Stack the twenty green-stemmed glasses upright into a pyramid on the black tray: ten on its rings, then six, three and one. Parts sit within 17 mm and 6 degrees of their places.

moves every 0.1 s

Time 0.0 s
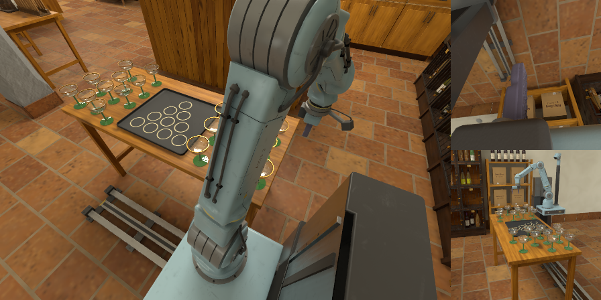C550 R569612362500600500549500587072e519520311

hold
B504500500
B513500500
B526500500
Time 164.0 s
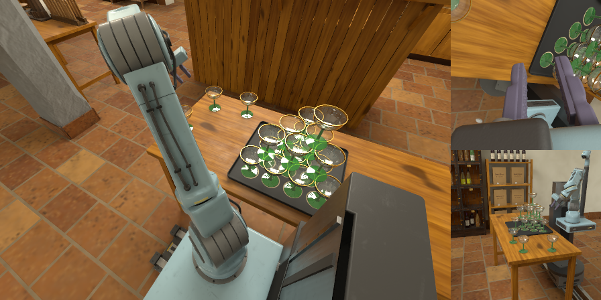C550 R463598422550585517584447513027e464537339

R465539505496500505500e489520521
R469535503496500505500e491519519
R473532502497500505500e493518516
R477528501497500505500e494516514
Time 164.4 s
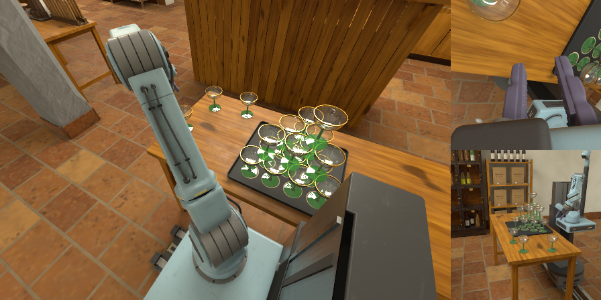C550 R447616424543589512588455517027e460545348

R481523500497501504500e496513512
R486518499498501503500e497510510
R490513499498500502500
R493509499
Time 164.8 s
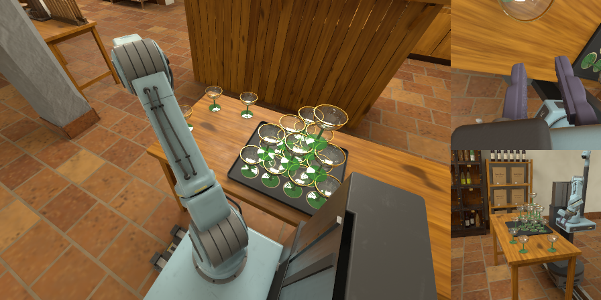C550 R440625424539592508590460518027e458550352

R497504500500500501500
hold
hold
R500500500
hold
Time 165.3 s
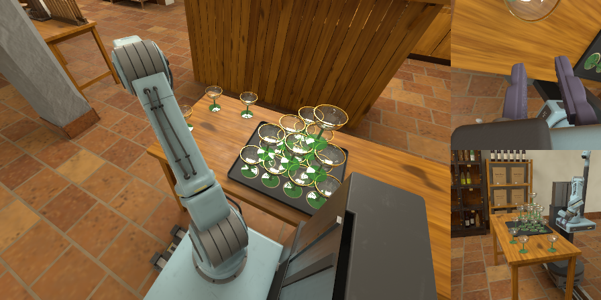C550 R439626424538592508590461518027e458551352

R499504503
R498512509
R497520516499500500500
R495527522
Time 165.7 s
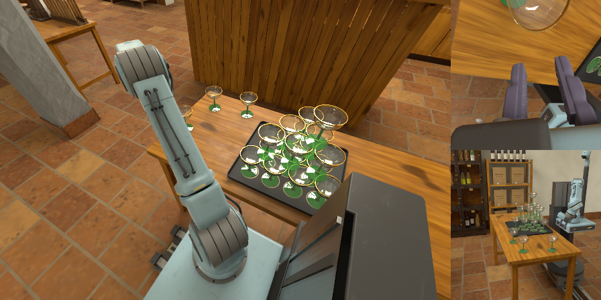C550 R439631427538592507590461518027e456556356

R495528523
R496524519
R498515512
R499506505
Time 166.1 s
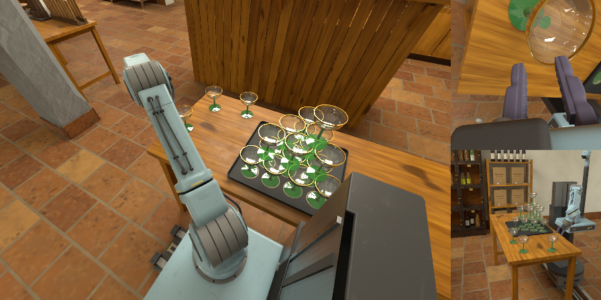C550 R437641435538592507590461518027e454567363

hold
hold
hold
R503510500
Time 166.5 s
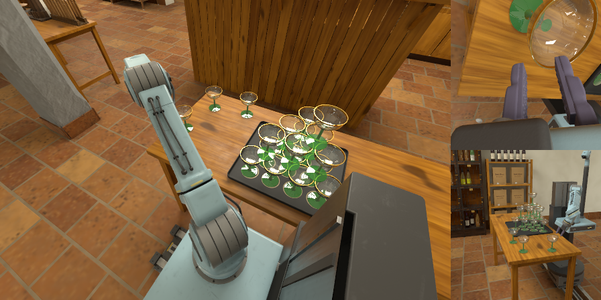C550 R437641436538592507590461518027e454567363

R506520501
R509527501500501500500
R509528501
R510523501
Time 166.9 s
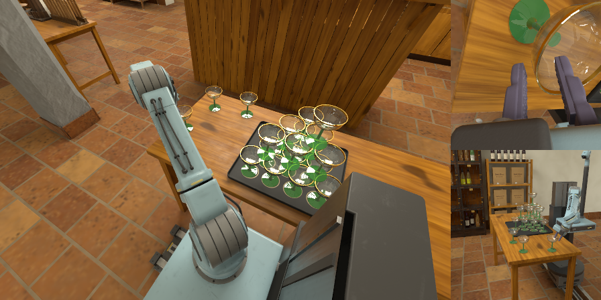C550 R440652436538592507590461517027e454571366

R510516502
R507507501
hold
hold
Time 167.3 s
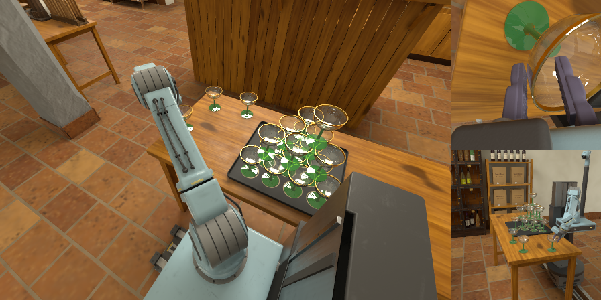C550 R443656436538592507590461517027e455572367

hold
R500500500500500500473
hold
hold
hold
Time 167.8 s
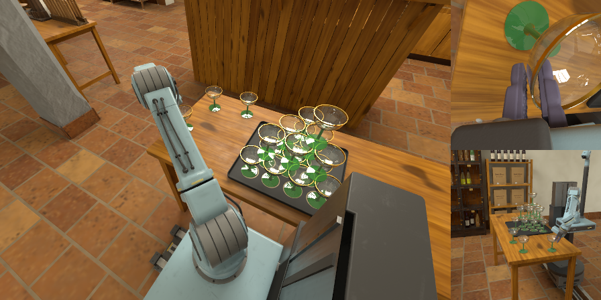C550 R443656436538592507590461517009e455571367

hold
hold
R500499500
R502489499
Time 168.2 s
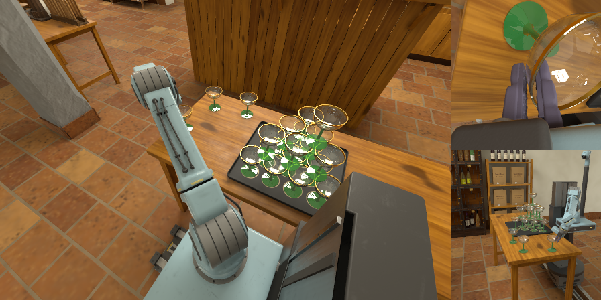C550 R443656436539592507590461517008e455571367

R505476498
R512465495e513474491
R520461491
R530462487
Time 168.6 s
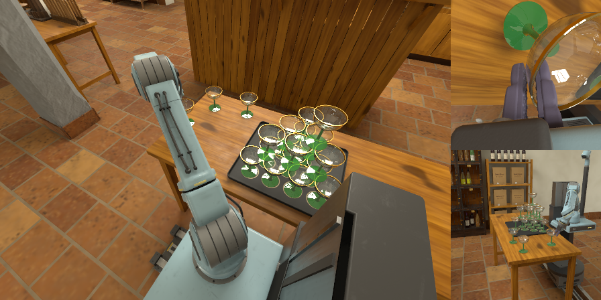C550 R448643434538592507591461517008e460561363

R536465484
R539470483
R541472483500500499500
R542473482
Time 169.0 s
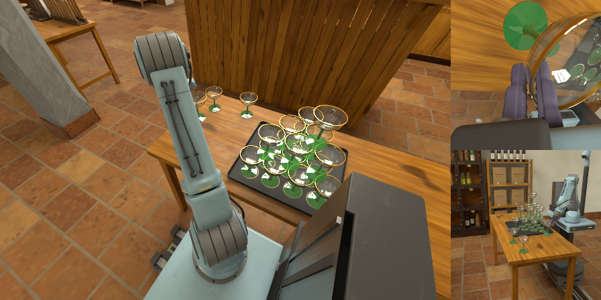C550 R465629427538592507590461517008e470546354

R542473482
R541472482
R541471483
R541471482
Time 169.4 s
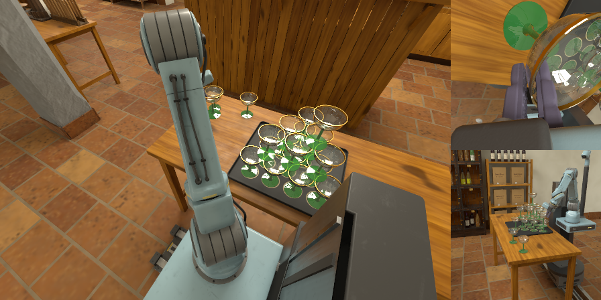C550 R483617419538592507590461517008e481534343

R541472482
R541473482
R542474482
R543476481
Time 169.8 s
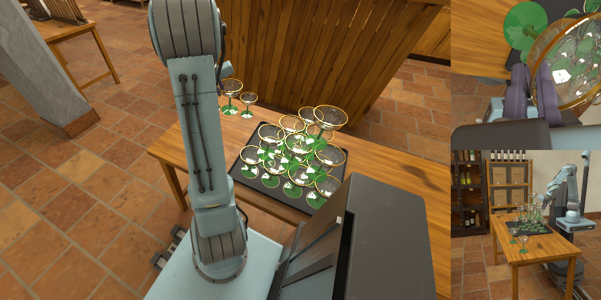C550 R499606412539592507590461517008e489526331

R543478481
R545480481
R545482481
R545484480
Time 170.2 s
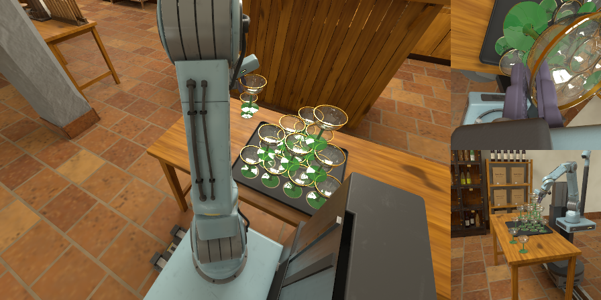C550 R522596402539592507590461517008e496521321

R545485480
R546487480500500499500
R547488480
R548489480
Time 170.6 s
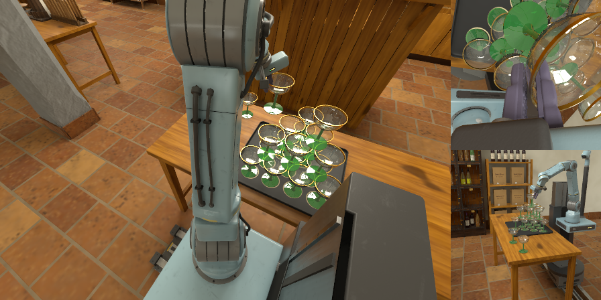C550 R542590393539592507590460517008e501519313

R547490480
R548492479
R545494480
R537497484
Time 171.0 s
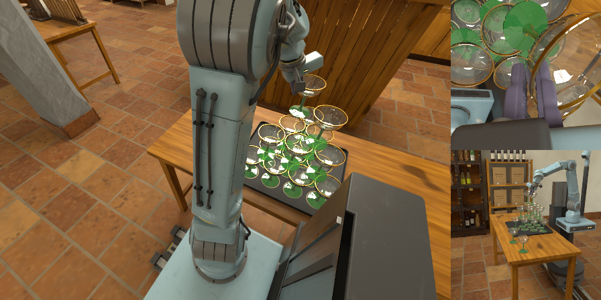C550 R563587384539592507590460518008e505518310

R526501489
R513502494
hold
R500499500
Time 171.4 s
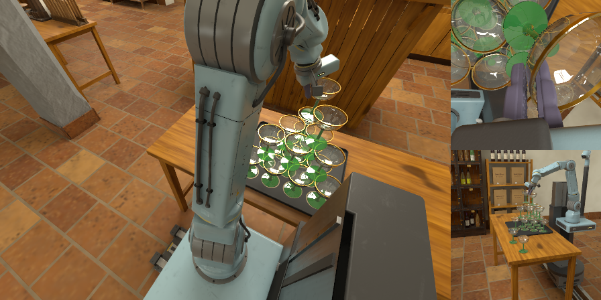C550 R570587381539592507590460517008e507518310

hold
R500501501
R499506501e504501500
R499512501499500500500
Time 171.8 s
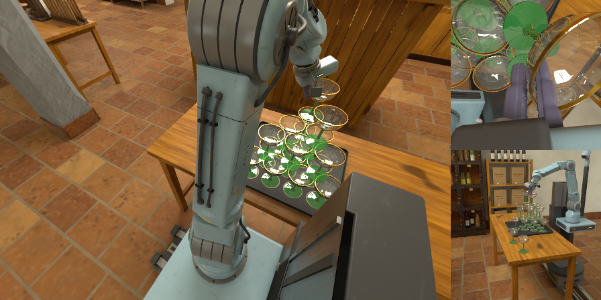C550 R570588381539592507590460517008e508518310

R500516501
R499517501
R499513500
R499508500
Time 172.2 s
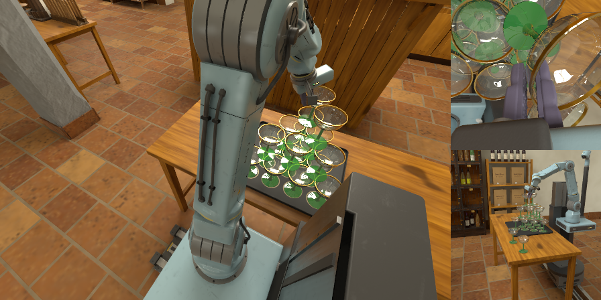C550 R570595381539592506590460518008e508519313

R500504500
R500501500
R500500500
hold
R500500500500500500518
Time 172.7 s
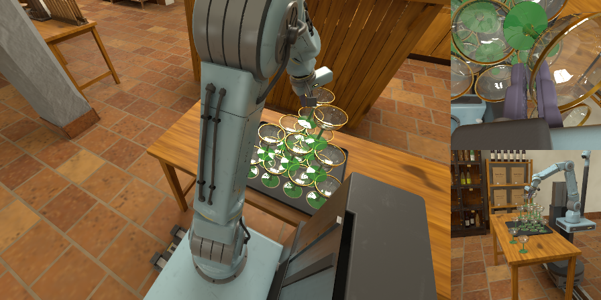C550 R570596381539592506590460518008e509519313

hold
hold
hold
R499498500
